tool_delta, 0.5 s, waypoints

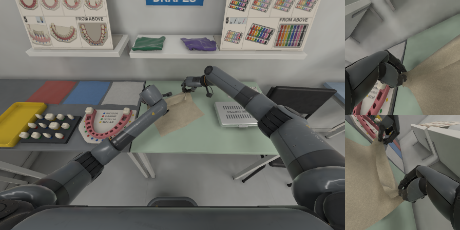R 89 541 616, -20 92 32, -92 -29 27, 0, tips 17 43 121, 24 56 124, 6 55 123, -14 43 57. L -130 548 503, -4 100 7, 48 8 -88, 0, tips 17 -42 121, 24 -58 124, 6 -57 123, -14 -43 57. Base. Head 0 52. Camera 1420, 0 79 61, 100 0 0

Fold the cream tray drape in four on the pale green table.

R504495499503501500500t501510496i499493498m500496498r500500500 L500507501498500500500t501490496i499507497m500505497r500501501 B500500500
